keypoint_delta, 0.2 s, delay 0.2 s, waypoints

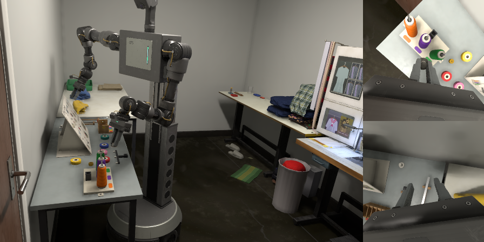R -783 566 2079, -37 86 -34, -67 0 74, 53. L -287 566 1284, -24 93 -29, -77 0 63, 15. Base. Camera 750, 3 31 95, 100 -9 0

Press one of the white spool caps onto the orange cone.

R500500501500499499499499499 L479489414524502482520502502 B500500500
